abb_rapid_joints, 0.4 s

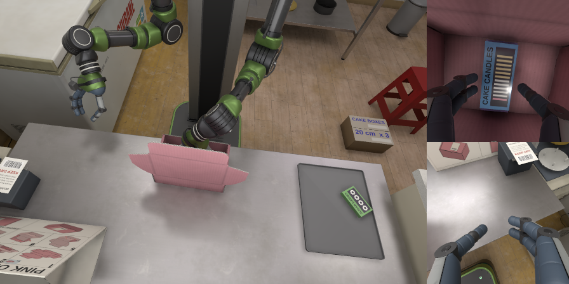R joints 41 -12 124 46 -94 64, 438 -403 914, 52 -26 -81, -33 -94 8, 36, tips 0 -27 145, 12 26 147, -12 26 147. L joints -23 9 91 34 -77 106, 524 -20 821, 18 0 -98, -3 -100 0, 68, tips 0 43 145, 12 -42 147, -12 -42 146. Torso joints 644. Base. Camera 923 22 1624, -52 2 -85, -9 99 8
T_ROB_R: MoveAbsJ [41.4,-12.4,124.0,45.6,-94.1,64.1], vmax, fine, tool0;
T_ROB_R: g_MoveTo 35.5;
T_ROB_R: Set_thumb [0.0,-26.8,145.3];
T_ROB_R: Set_index [11.5,26.0,146.8];
T_ROB_R: Set_middle [-11.5,25.7,146.8];
T_ROB_L: MoveAbsJ [-22.6,8.9,90.8,34.4,-77.2,106.1], vmax, fine, tool0;
T_ROB_L: g_MoveTo 67.7;
T_ROB_L: Set_thumb [0.0,42.9,145.1];
T_ROB_L: Set_index [11.5,-41.8,146.7];
T_ROB_L: Set_middle [-11.5,-41.9,146.5];
Set_torso [643.7];
Set_base [0.0,0.0,0.0];

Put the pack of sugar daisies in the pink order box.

T_ROB_R: Set_thumb [0.0,-26.4,146.0];
T_ROB_R: Set_index [11.5,25.3,146.7];
T_ROB_R: Set_middle [-11.5,25.8,146.7];
T_ROB_L: MoveAbsJ [-22.6,9.3,94.6,34.0,-80.6,108.4], vmax, fine, tool0;
T_ROB_L: g_MoveTo 68.9;
T_ROB_L: Set_thumb [0.0,43.5,145.1];
T_ROB_L: Set_index [11.5,-42.8,146.7];
T_ROB_L: Set_middle [-11.5,-42.4,146.4];
